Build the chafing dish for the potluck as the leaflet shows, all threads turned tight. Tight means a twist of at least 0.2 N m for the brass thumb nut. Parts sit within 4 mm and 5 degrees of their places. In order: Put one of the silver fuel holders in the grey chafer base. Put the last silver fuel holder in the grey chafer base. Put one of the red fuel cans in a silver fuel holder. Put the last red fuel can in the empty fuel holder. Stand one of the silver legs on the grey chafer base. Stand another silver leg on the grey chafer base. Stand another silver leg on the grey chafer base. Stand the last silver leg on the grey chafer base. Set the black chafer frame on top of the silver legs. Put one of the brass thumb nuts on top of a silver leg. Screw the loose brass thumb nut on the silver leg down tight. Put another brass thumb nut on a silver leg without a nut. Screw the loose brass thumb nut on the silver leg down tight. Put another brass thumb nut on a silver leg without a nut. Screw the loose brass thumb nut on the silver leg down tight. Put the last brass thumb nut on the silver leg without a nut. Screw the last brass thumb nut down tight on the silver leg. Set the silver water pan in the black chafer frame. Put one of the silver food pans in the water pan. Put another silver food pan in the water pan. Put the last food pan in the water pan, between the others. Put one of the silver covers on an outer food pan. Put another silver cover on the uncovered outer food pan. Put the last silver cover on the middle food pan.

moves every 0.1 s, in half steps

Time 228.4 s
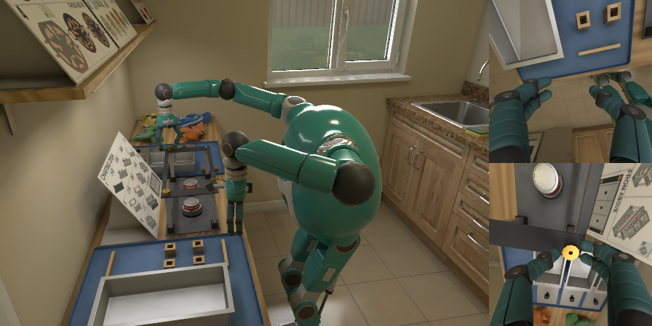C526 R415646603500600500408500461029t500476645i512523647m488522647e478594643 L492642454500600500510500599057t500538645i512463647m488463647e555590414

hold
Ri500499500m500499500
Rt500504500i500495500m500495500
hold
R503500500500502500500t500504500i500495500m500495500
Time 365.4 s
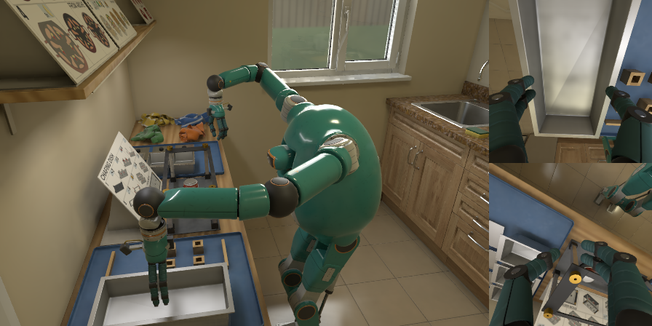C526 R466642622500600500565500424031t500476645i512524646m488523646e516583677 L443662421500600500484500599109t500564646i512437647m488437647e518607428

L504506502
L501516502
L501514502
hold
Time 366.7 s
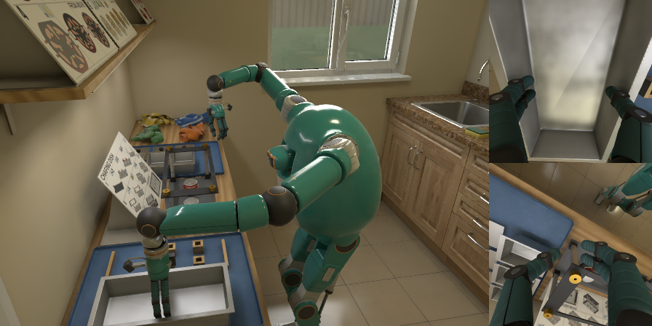C526 R466642622500600500565500424031t500476645i512524646m488523646e516583677 L443676420500600500485500599109t500564646i512437647m488437647e517613428

L500522500
L500512500
hold
hold
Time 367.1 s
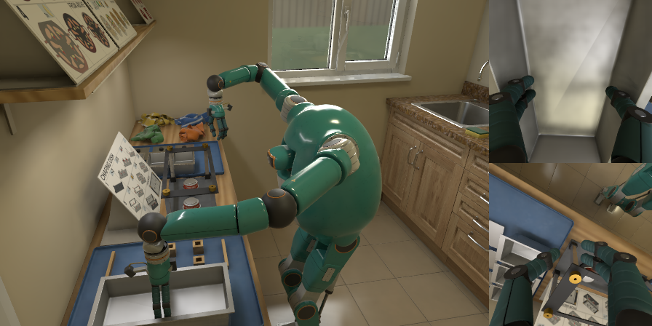C526 R466642622500600500565500424031t500476645i512524646m488523646e516583677 L443679420500600500484500599109t500564646i512437647m488437647e517615428

L500486500
L500470500
L500454500
L500444500
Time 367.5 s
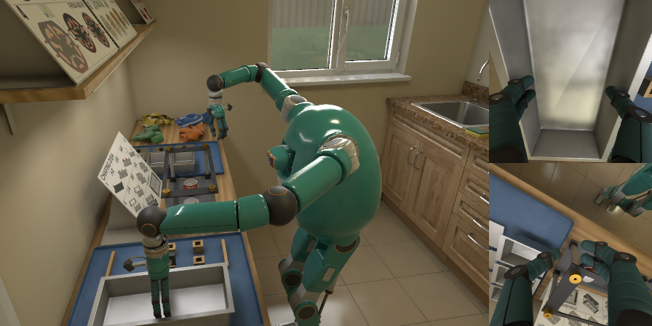C526 R466642622500600500565500424031t500476645i512524646m488523646e516583677 L443673420500600500484500599109t500564646i512437647m488437647e518612428

L500440500
L500444500
L501462502
L503484503
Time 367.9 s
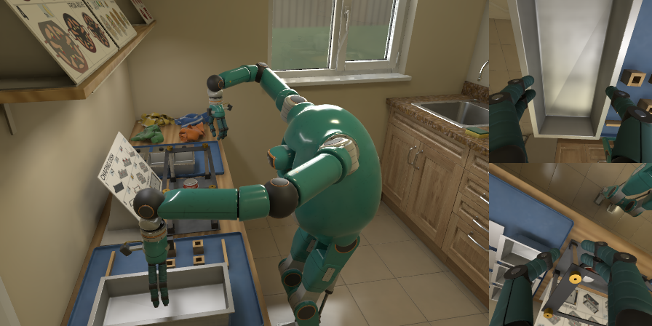C526 R466642622500600500565500424031t500476645i512524646m488523646e516583677 L443662421500600500485500599109t500564646i512437647m488437647e518607428

L503504503
L501516502
L502514499
hold
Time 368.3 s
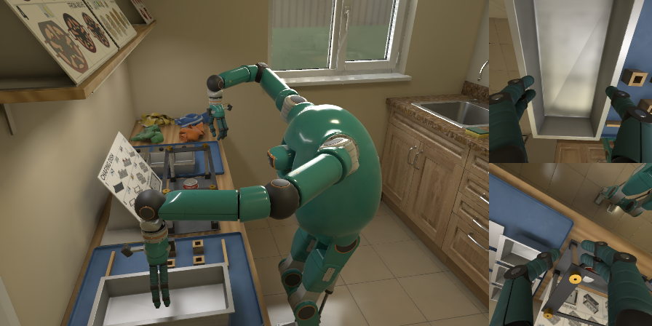C526 R466642622500600500565500424031t500476645i512524646m488523646e516583677 L444664421500600500484500599109t500564646i512437647m488437647e518608428

L500500500
hold
L500502500
L499514498
L497530500
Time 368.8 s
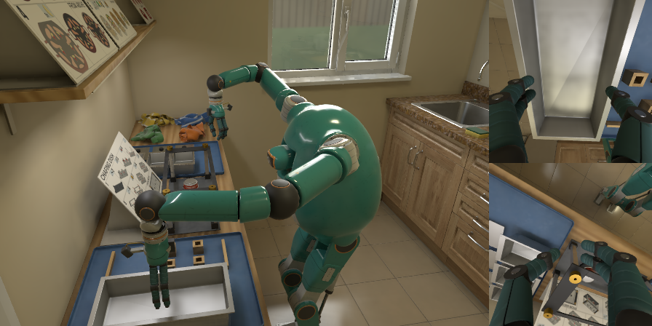C526 R466642622500600500565500424031t500476645i512524646m488523646e516583677 L443665421500600500485500599109t500564646i512437647m488437647e518608428

L496542498
L497546497
L499544498
L500538500
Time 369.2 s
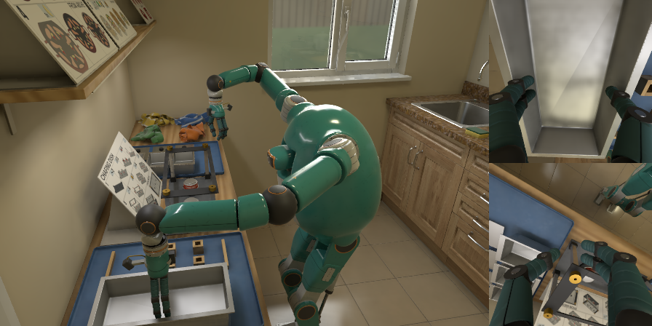C526 R466642622500600500565500424031t500476645i512524646m488523646e516583677 L443674420500600500485500599109t500564646i512437647m488437647e517613428

L500528500
L502520499
L500510500
hold
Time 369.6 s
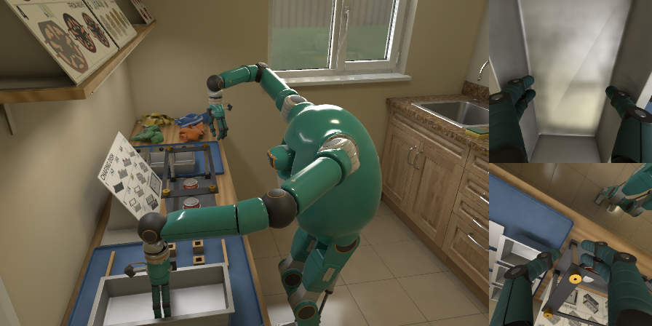C526 R466642622500600500565500424031t500476645i512524646m488523646e516583677 L443679420500600500484500599109t500564646i512437647m488437647e517615429

hold
hold
L500486500
L500470500
L500454500
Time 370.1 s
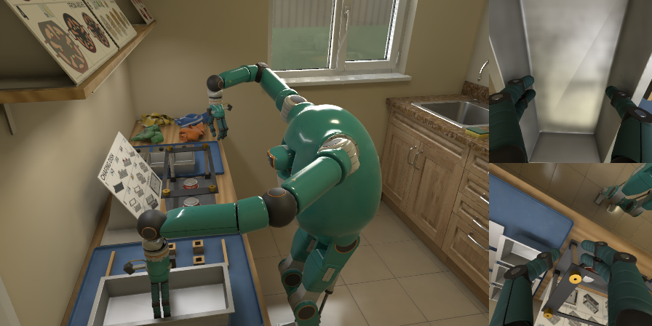C526 R466642622500600500565500424031t500476645i512524646m488523646e516583677 L443676420500600500485500599109t500564646i512437647m488437647e517613428

L500446500
L500440500
L500442500
L501462502
